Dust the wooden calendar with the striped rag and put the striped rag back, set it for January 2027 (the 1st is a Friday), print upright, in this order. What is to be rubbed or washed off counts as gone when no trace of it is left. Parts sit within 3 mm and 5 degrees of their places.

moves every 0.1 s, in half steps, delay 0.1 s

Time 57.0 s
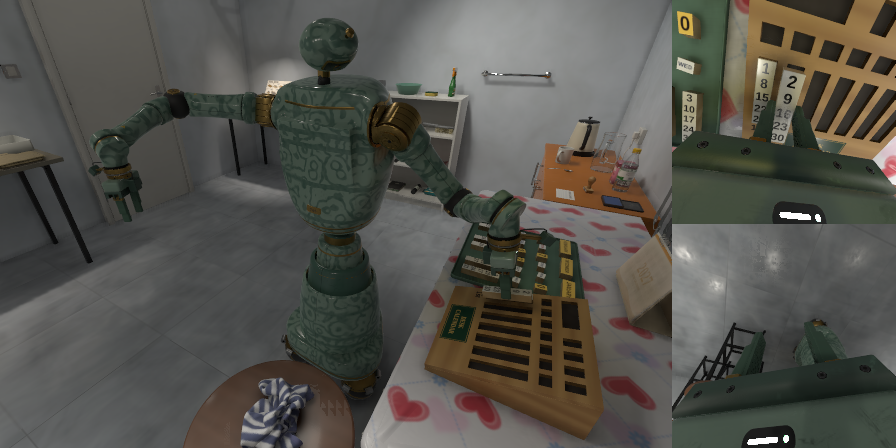C529 R342619474499600500499500600056e366545540 L604638401521597488450500413024e596610475

L504516499
L502508500
L500504502
L500502502
hold
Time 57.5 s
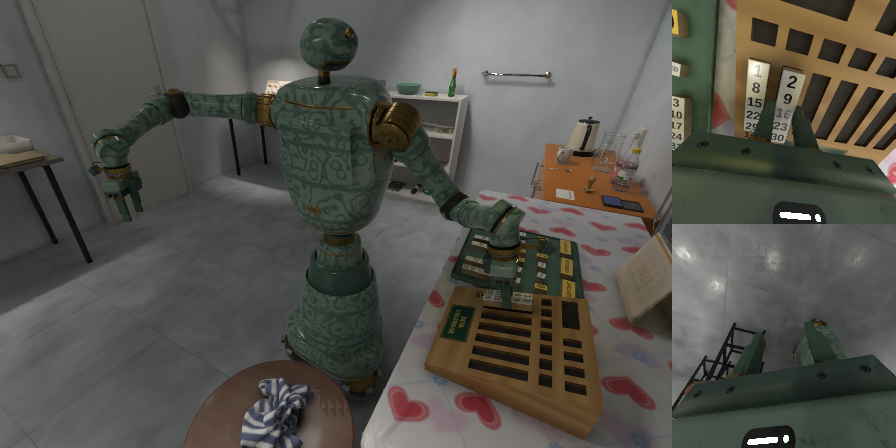C529 R342619474499600500499500600056e366545540 L605642400522597487450499413024e593612475

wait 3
L500500500
L502502500500500502500
L502506500501500504500
L504508499
L504510499
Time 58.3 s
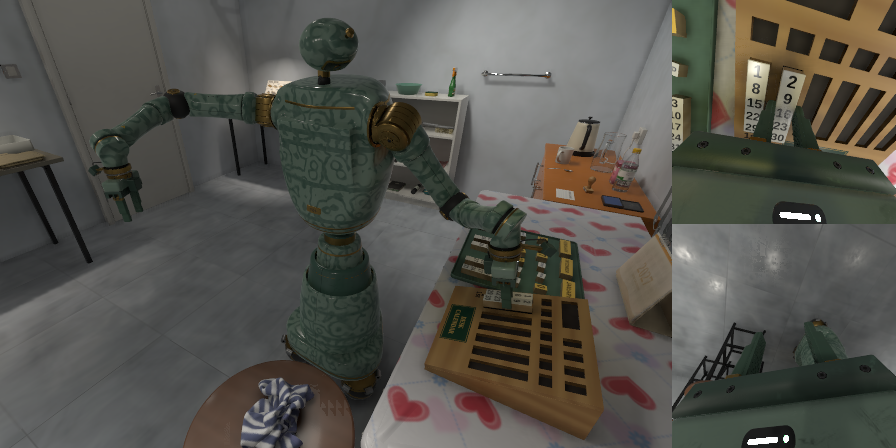C529 R342619474499600500499500600056e366545540 L605643399520597487450499413024e593612475

L502510500
L502510500
hold
L502502500
hold
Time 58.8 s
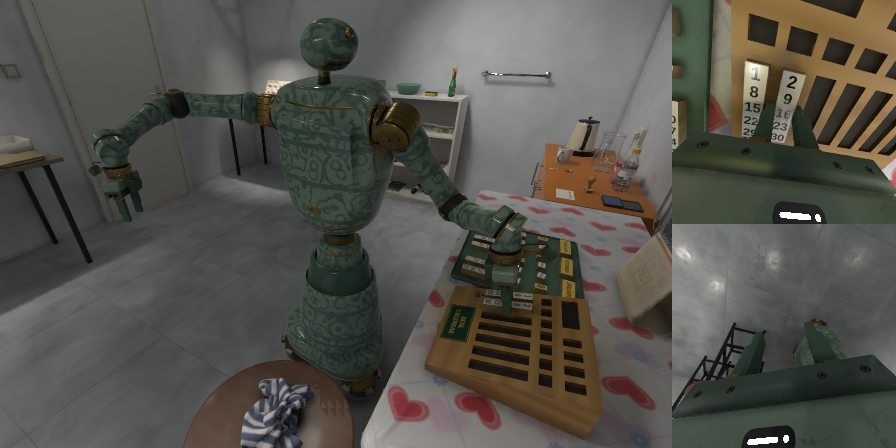C529 R342619474499600500499500600056e366545540 L606645399520597487450499413024e592613475

hold
hold
L500500500500500500510
L500500500500500500504
hold
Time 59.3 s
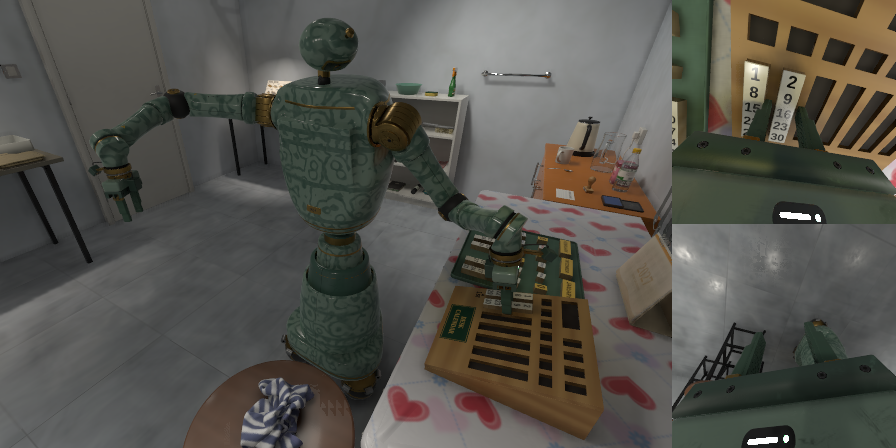C529 R342619474499600500499500600056e366545540 L606646399520597487450499413034e592613475

hold
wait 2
L497486503
L494472508
L494460526
L495458547503502503500e531468536
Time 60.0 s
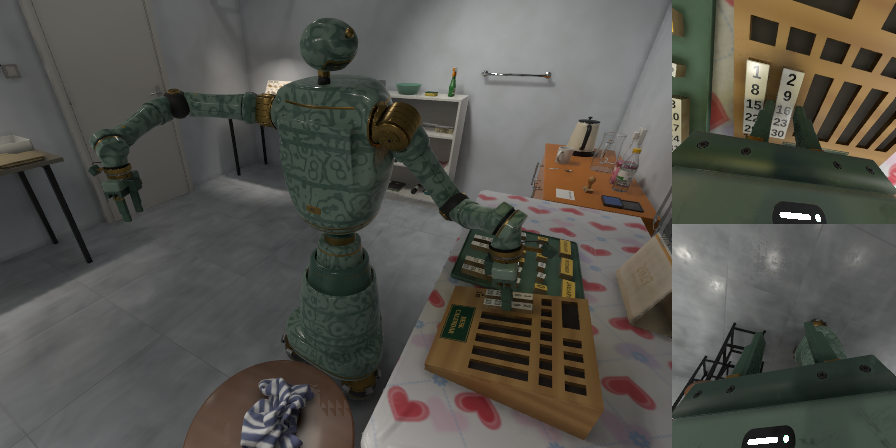C529 R342619474499600500499500600056e366545540 L605643400520597487450499413028e593612475

L503480571506502507500e528466563
L510506590506500509500e500482584
L514518599506500509500e475498591
L514518599507500511507e466498587
L514518599509502512500e468492580
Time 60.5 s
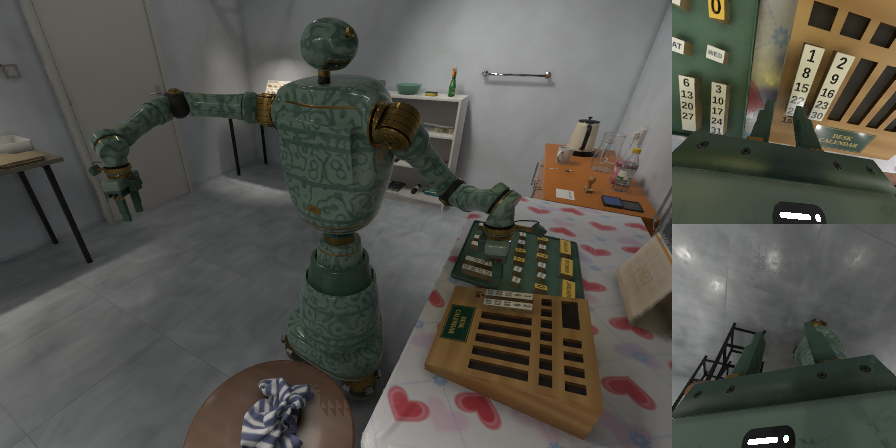C529 R342618474499600500499500600056e367545540 L606639419515598491450499414028e595607493

L516516599512502514507e473486573
L515518593512500516500e474484562
L512522582510500516500e475486549
L509528551e473502525
L505528521503500503500e476514504
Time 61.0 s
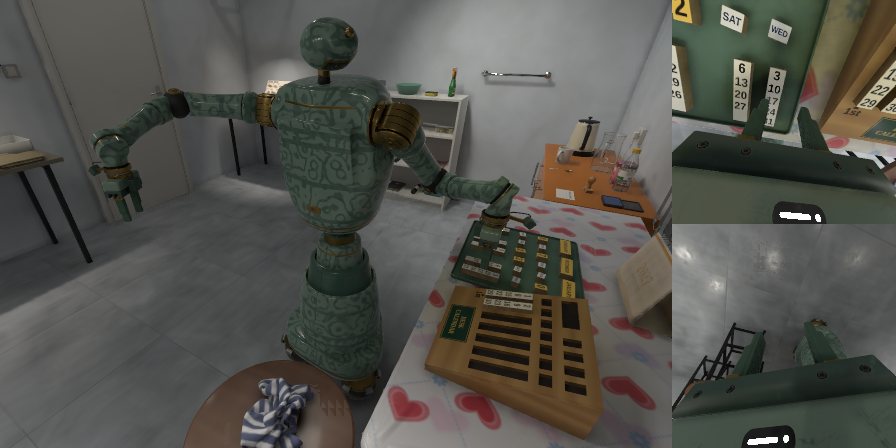C529 R342618474499600500499500600056e367545540 L610644444501600499449499414041e586605512

L501520504
L500512500502500500500
hold
hold
hold
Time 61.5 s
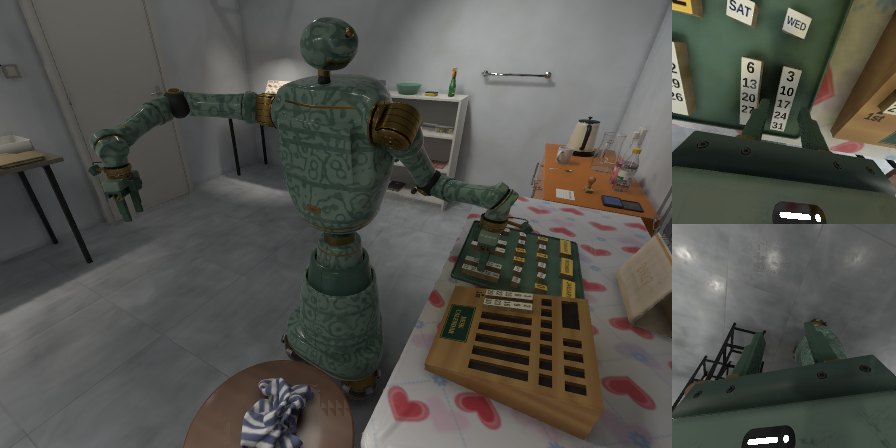C529 R342619474499600500499500600056e367545540 L610649447500600500449500414041e582607512

hold
hold
L500514502
L499528502499502502500
L498534500
L500528500500500500500e475522490
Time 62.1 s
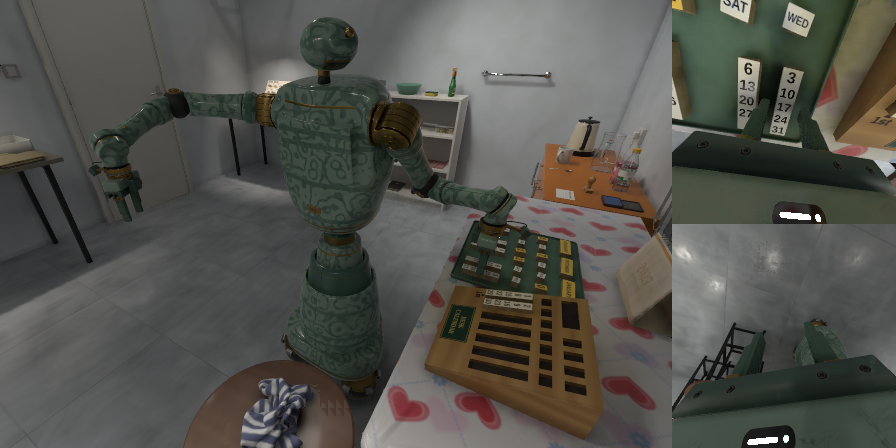C529 R342619474499600500499500600056e367545540 L610653447499600500448499415041e580609511

L500518500
L500506500
hold
hold
L500500500500500500476
hold
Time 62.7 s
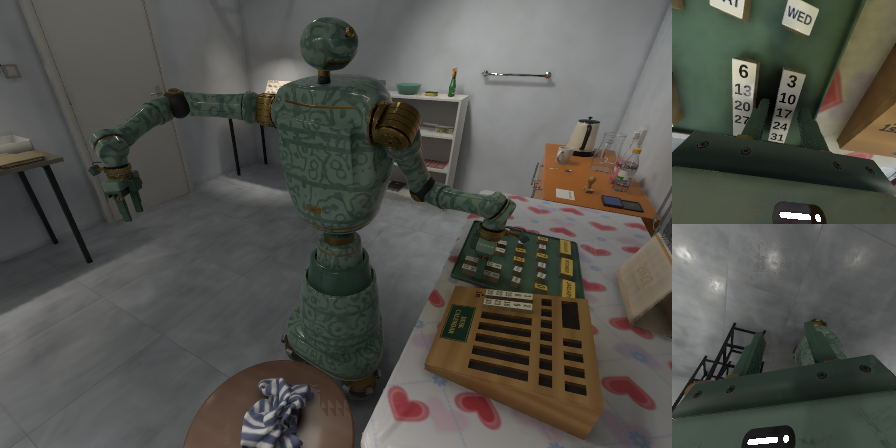C529 R342619474499600500499500600056e367545540 L610656447499600500448500414041e577612510

hold
hold
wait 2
L500486502500500500490
L500468500
L499446488497500497500
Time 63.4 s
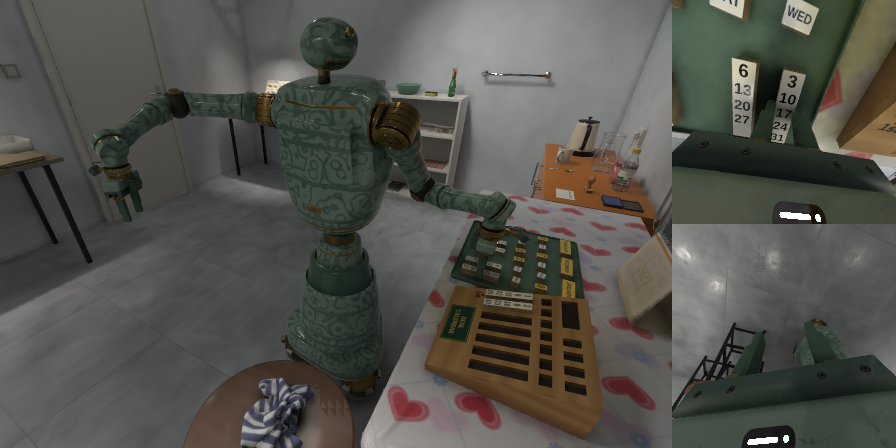C529 R342619474499600500499500600056e367545540 L610655447499600500448500414024e577611510

L495434472497500495500e549468500
L489442445493498487500e544484477
L482458418487498481500e534502455
L480470404487498481500e532512437
L480476402488498484500e535508425
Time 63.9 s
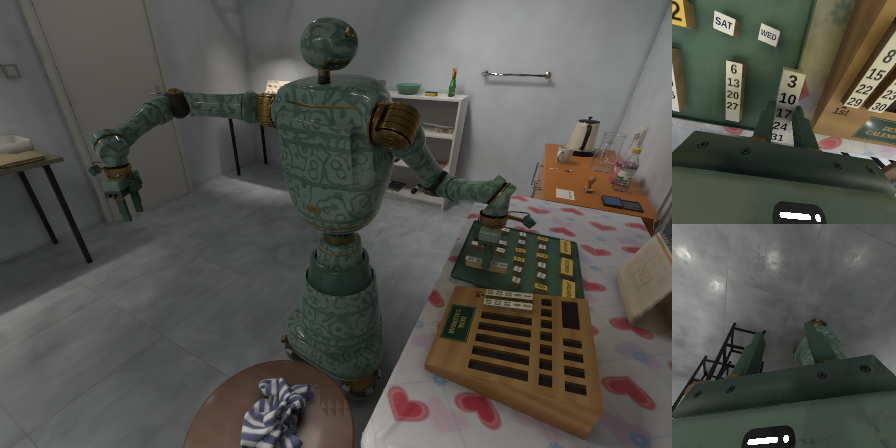C529 R342618474499600500499500600056e367545540 L608641436509599495449500414024e588606507

L480480400491500488500e537504417
L478484400494500491500e537498408
L478488400497500495500e532496404
L478490402497500497500e523494402
L481496408495500497500e509498411
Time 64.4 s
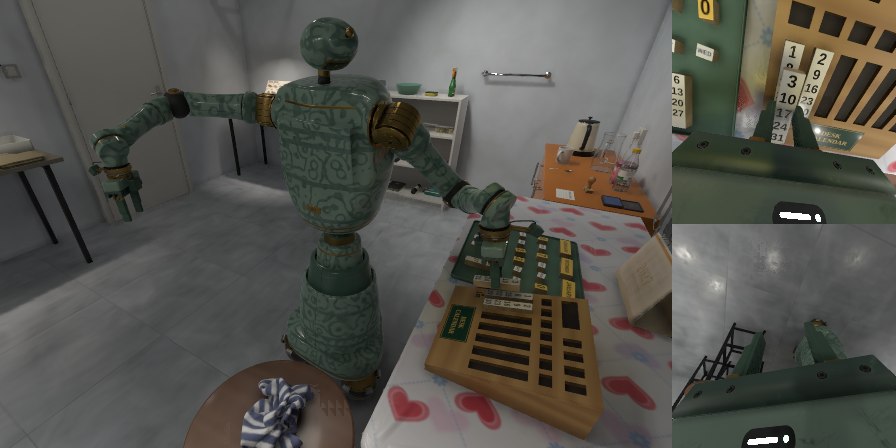C529 R342619474499600500499500600056e367545540 L602637409520597489450500413024e598607483

L486504419495500497500e498502424
L495516448e487510454
L502524475
L502522493
L504514499
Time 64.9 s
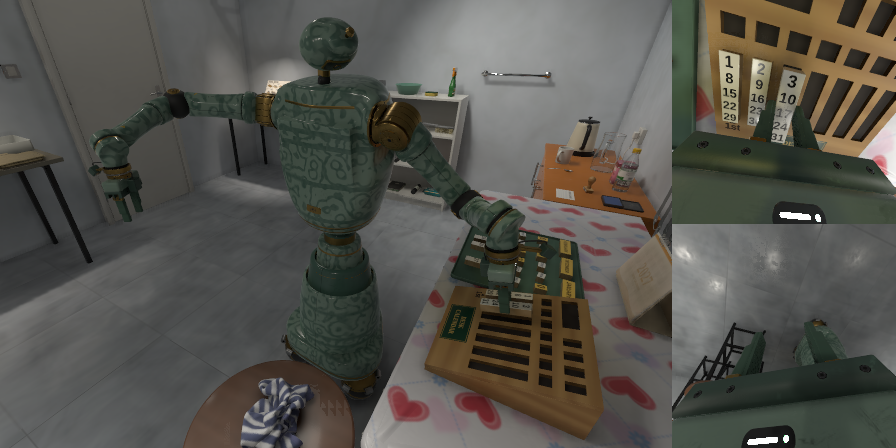C529 R342619474499600500499500600056e367545540 L600639391522597487450500413024e598607467

L502508501
L500506502
hold
hold
hold
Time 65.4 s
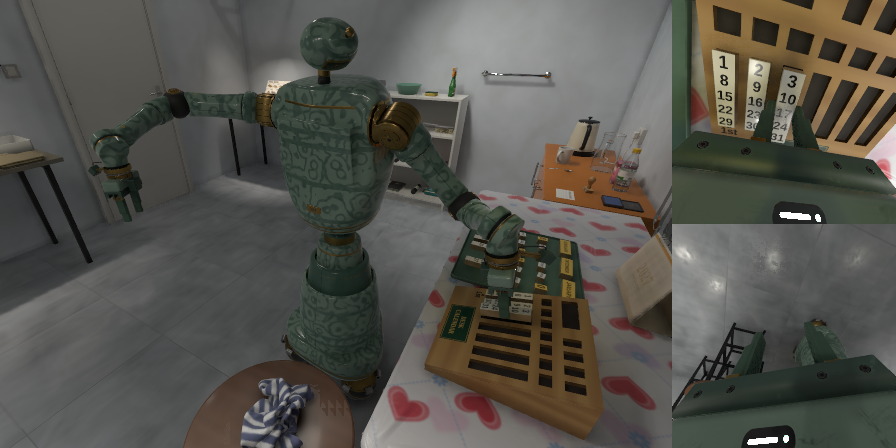C529 R342619474499600500499500600056e367545540 L600642391521597487450499413024e597609467

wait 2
L502500500
L502504500
L502508500502500500500
L502510500
L502510500
L502510500
